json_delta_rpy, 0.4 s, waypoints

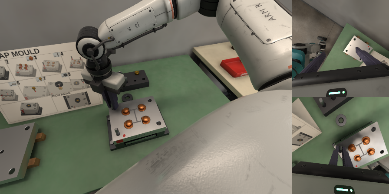R 453 -101 115, 1 0 -100, -84 -54 -1, 15. L 370 330 271, 0 0 -100, 93 36 0, 128. Base. Head -34 50. Camera 133 -43 526, 53 -36 -77, -56 -83 0

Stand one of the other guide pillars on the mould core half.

{"right": {"position": {"x": 0.6, "y": -0.3, "z": -0.1}, "rotation": {"roll": 0.1, "pitch": 0.0, "yaw": 0.0}, "grip": 0.31}, "left": {"position": {"x": 0.3, "y": 0.0, "z": -0.2}}, "head": {"pan": 0.1, "tilt": 0.0}}
